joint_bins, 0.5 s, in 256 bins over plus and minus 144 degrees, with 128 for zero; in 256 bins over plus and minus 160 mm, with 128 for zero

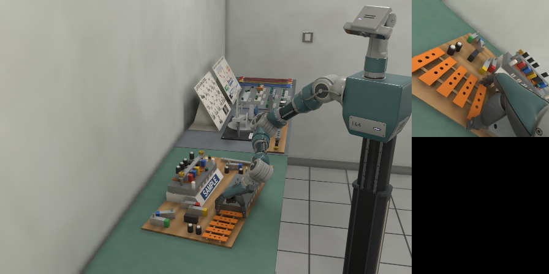R joints 4 54 -33 110 9 -91 104, 413 -354 29, 0 -2 -100, 42 -91 2, 91, tips 15 -5 125, 24 100 125, 7 101 126, -10 40 62, -21 39 55. Torso joints 842. Base. Camera 1581 572 959, -69 -62 -38, -67 74 -1

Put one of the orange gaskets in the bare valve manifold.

128 128 128 129 128 128 128 202 127 126 128 128 129 128 128 128 128 128 129 126 127 129 126 128 128 128 128
